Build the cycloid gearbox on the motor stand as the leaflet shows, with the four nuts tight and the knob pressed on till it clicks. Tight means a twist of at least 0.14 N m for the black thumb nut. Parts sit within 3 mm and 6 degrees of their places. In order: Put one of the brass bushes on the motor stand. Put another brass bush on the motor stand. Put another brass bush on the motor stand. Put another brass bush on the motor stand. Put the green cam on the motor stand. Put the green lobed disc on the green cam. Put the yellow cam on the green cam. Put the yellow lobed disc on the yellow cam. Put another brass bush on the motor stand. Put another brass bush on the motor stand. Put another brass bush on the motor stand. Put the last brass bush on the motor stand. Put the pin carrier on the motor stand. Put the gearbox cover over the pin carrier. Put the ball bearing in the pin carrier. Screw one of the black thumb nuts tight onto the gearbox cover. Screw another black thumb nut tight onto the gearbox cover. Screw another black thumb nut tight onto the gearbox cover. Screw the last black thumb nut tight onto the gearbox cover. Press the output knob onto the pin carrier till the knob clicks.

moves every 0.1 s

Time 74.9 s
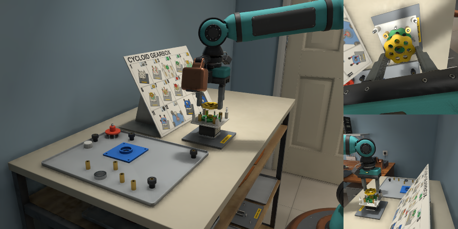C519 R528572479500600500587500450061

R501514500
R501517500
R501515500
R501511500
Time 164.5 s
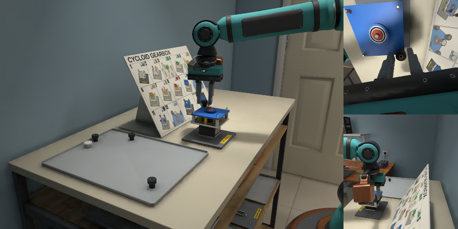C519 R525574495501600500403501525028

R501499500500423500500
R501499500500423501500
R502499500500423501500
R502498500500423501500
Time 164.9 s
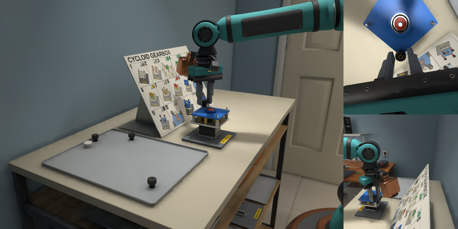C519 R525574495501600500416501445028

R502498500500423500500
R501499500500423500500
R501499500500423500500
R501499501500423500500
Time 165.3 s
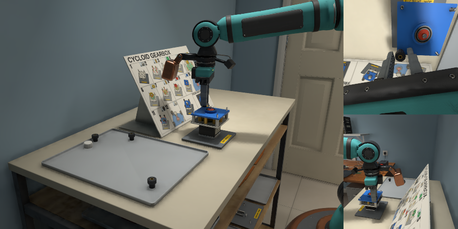C519 R525574495501600501485501401028

R501498501500423500500
R501498501499423500500
R501499500499423500500
R501499500499423500500
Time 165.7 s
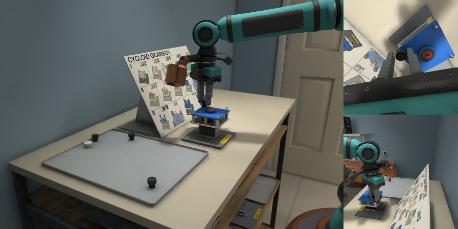C519 R525574496500600501563500422028

R501499500500423500500
R502499500500423500500
R502499500500423500500
R501499500500423500500
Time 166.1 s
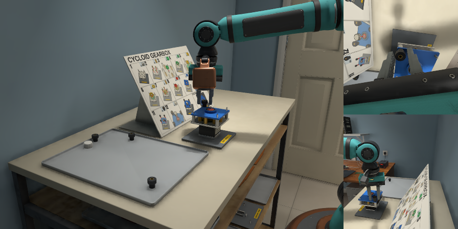C519 R525574495500600501599500484028

R501498500500423500500
R501498500500423500500
R501498500500423500500
R501499500500427500500
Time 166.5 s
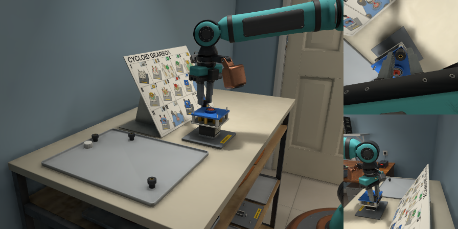C519 R525574496499600500571501570028

R501499500500446500500
R501499500501472500472
R501499500501509500500
R501499500500541500500
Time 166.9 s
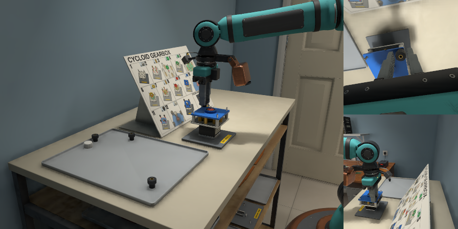C519 R525574496499600500551500586028

R501499500500563500500
R501499500499572500500
R502499500499575500500
R502498500499576500500
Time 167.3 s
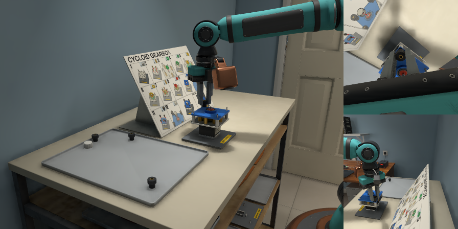C519 R525574496500600500596500527020

R502498500500577500500
R502498500500577500500
R501498500500577500500
R501498500500577501500
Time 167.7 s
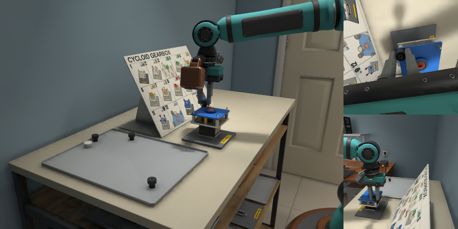C519 R525574496500600500585500447020

R501498500500577501500
R501498500500577501500
R501498500500577500500
R501498500500577500500
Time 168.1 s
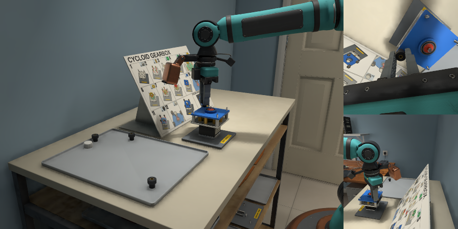C519 R525574496500600500518500402020

R501498500500577500500
R501498500501577500500
R502498500501577500500
R502498500501577500500
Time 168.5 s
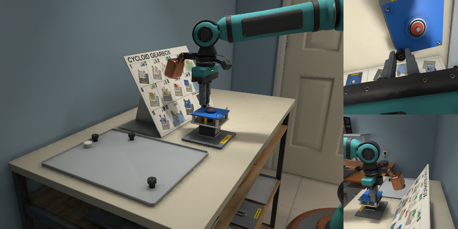C519 R525574496500600500439500421020

R502498500500578500500
R502498500500578500500
R501498500500577500500
R501498500500577499500
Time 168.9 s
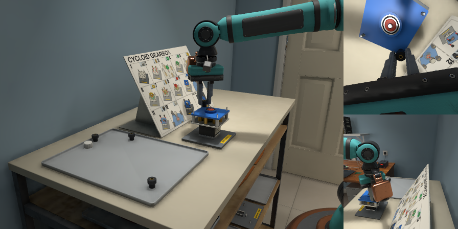C519 R525574495500600500400500492020

R501498500500577499500
R502498500500577499500
R502498500499577500500
R502498500499577500500
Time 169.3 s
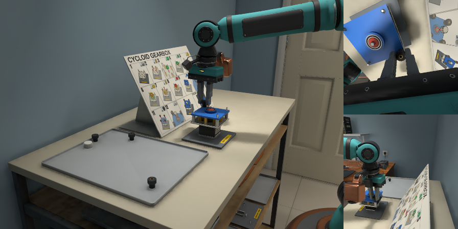C519 R525574495500600500427500569019

R502498500499577500500
R502498500499573500500
R502498500499554500500
R502498500499532500500
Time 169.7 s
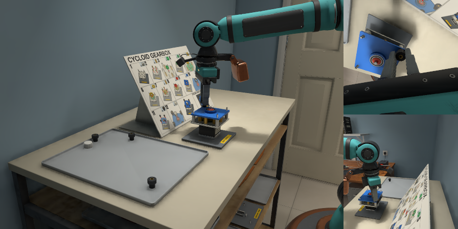C519 R525574496499600500491500600019

hold
hold
hold
hold
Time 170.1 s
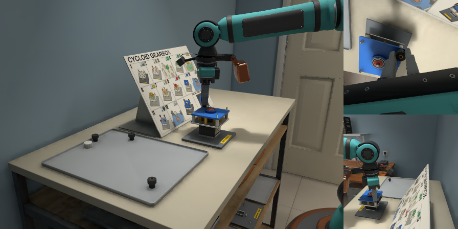C519 R525574496499600500498500600019

R502498500500476500515
R502498500500453499508
R501498500500434499500
R501499500500427500500
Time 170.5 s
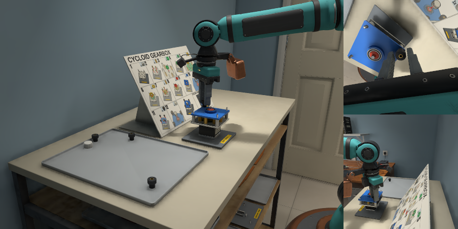C519 R525574496500600500453500588027

R501499500500424500500
R502499499500423500500
R501499499500423500500
R501499500500423500500
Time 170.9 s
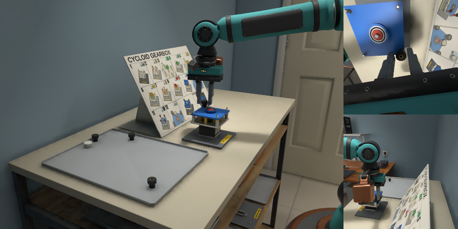C519 R525574495501600499403501525027

R501499500500423501500
R502499500500423501500
R502498500500423501500
R502498500500423501500
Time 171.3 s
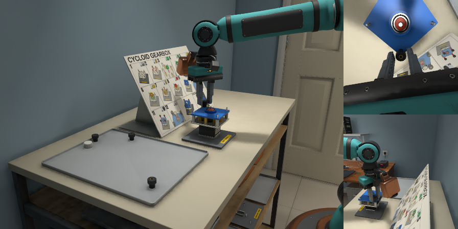C519 R525574495501600500416501445027

R501498500500423501500
R501499500500423500500
R501499500500423500500
R501499501500423500500
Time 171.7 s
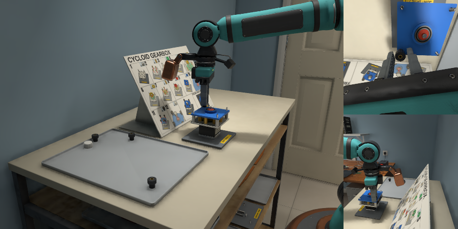C519 R525574495501600500484501401027

R501499501500423501500
R501499501500423500500
R502499500500423500500
R501499500500423500500
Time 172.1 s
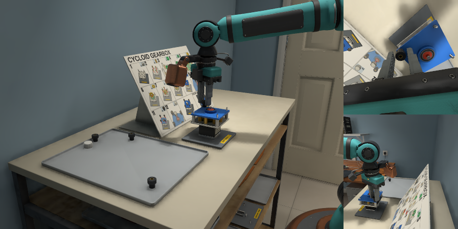C519 R525574496500600501554501416027

R501498500500423500500
R501498500500423500500
R501498500500423500500
R501499500500423499500
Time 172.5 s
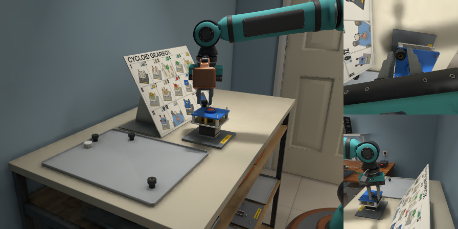C519 R525574495499600501600501494027

R501499500500423499500
R501499500500423499500
R501499500500423500500
R502499500500426500500
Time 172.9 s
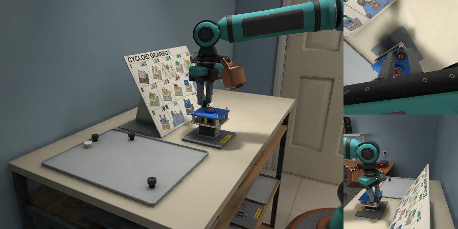C519 R525574495499600500571500570027

R502499500500446500500
R501499500500472500472
R501498500500509500500
R501498500500539500500
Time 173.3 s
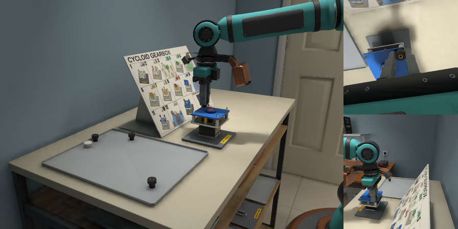C519 R525574495499600500551501586021

R501498500500560500500
R501498500500569500500
R501498500500572500500
R501498500500573500500
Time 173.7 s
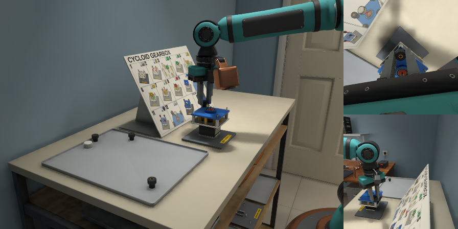C519 R525574495500600500595500531021

R501498500500574500500
R501498500500574500500
R502498500500574500500
R502498500500573500500
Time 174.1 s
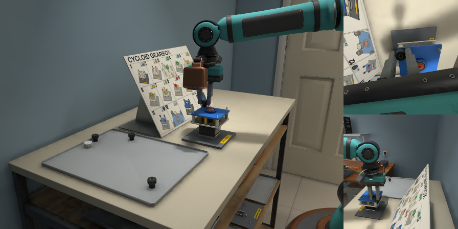C519 R525574495500600501588500453021

R502498500500573500500
R502498500500574500500
R502498500500574500500
R502498500500574500500
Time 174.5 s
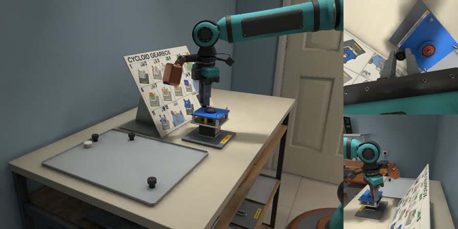C519 R525574496501600500528500404021

R502498500500573500500
R502498500500573501500
R502498500500574500500
R502498500500574500500
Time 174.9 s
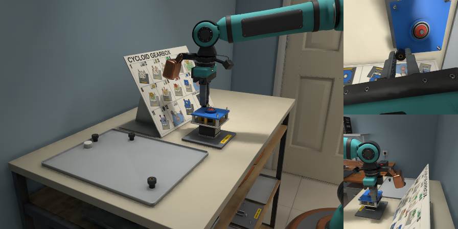C519 R525574496501600500451500413021

R502498499500574500500
R502498499500574500500
R502498499500574500500
R502498499500574500500
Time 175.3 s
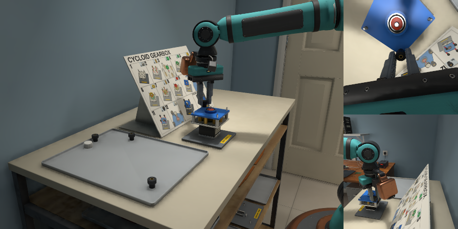C519 R525574495500600500404500474021

R501498500500574500500
R501498500500570500500
R501498501500552500500
hold
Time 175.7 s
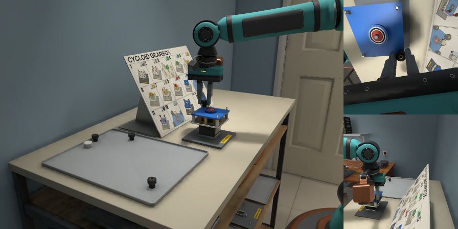C519 R525574495500600500408500540020

hold
R502498500
R502498500500503500500
hold
hold
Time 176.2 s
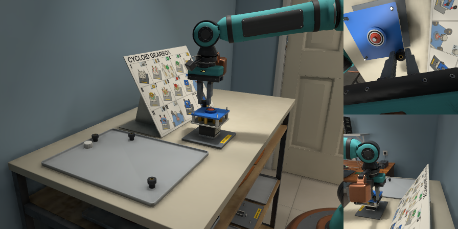C519 R525574495500600500411500546020

R502498500500501500514
R502498500500501500508
hold
R501499500
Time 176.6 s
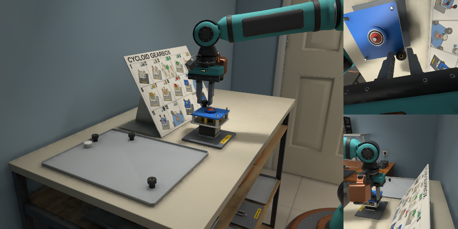C519 R526574495500600500412500547028

R501499500500497500500
R501499500500477500500
R501499500500455500500
R501499500500436500500
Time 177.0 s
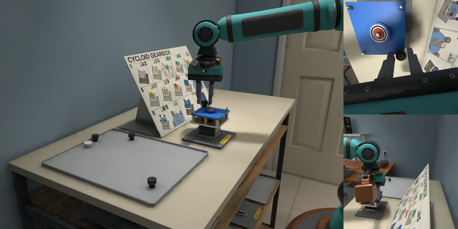C519 R525574495500600500402500521028

R501499500500428500500
R502499500500424500500
R502497500500427500500
R501489499500445501500
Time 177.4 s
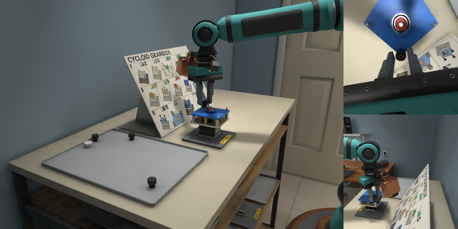C519 R525574495501600500416501445028

R499479496500465501500
R494474482500477501500
R487473466500480500500
R480481451500478500500
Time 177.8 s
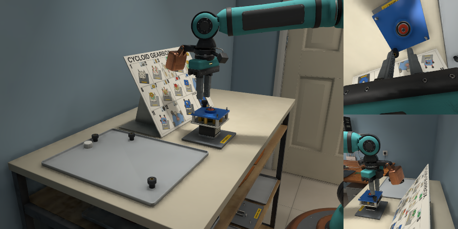C519 R523567489500600500436501423028

R476488442500476500500
R474496438499476500500
R474501436499475500500
R474506435499475500500
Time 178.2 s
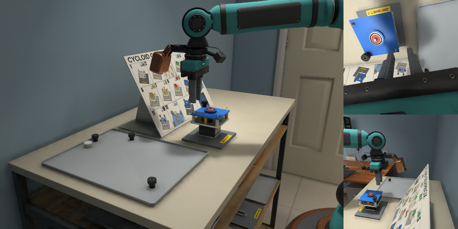C519 R516565473501600501455501411028

R474510435499475500500
R474514436499475500500
R474516436499475500500
R474518437499475501500
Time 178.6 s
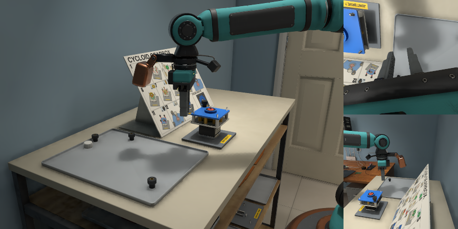C519 R506570451501600501485501401028

R475519437499475501503
R475519437499475501500
R475520437500475500500
R474520437500475500500
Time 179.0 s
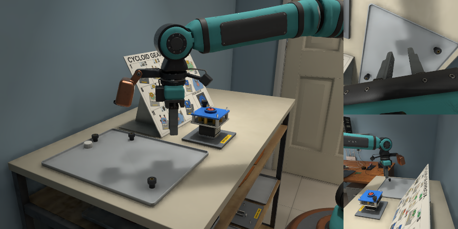C519 R498576431501600501512501401031

R474521437499475500500
R475522438499475500500
R476523441499476500500
R481525451499479500500
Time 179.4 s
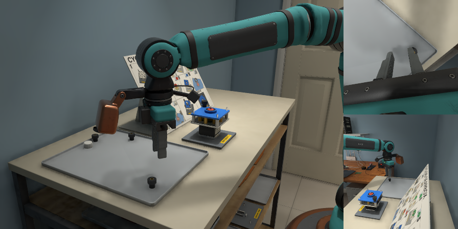C519 R489583413501600501538501407031

R486526464499483501500
R492522478499489501500
R496516488
hold
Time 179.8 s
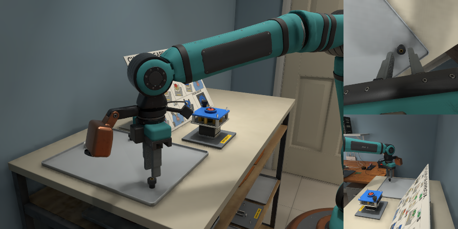C519 R486590405500600500549500413031

hold
R501501500500500500500
hold
hold
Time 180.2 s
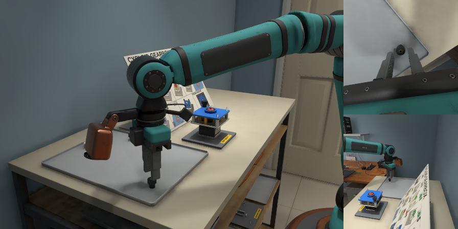C519 R486591405500600500549500413031

hold
R501507500
R501514501
R501517501
R501514500
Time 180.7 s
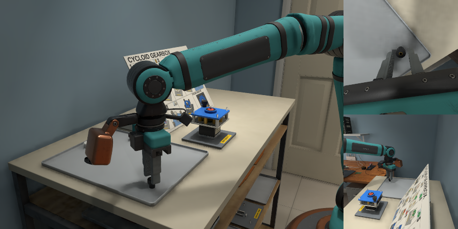C519 R486594405500600500549500413031

R501508500
hold
hold
R501499500500500500469
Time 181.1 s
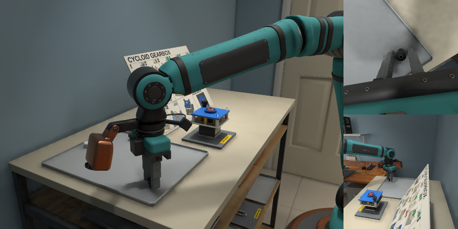C519 R486597405500600500549500413031

hold
hold
hold
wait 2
R502488501
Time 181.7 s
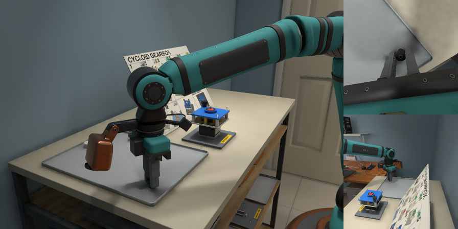C519 R486597405500600500549500413020

R503478503500498500500
R510465512500493500500
R518460524500488500500
R528461538500484500500
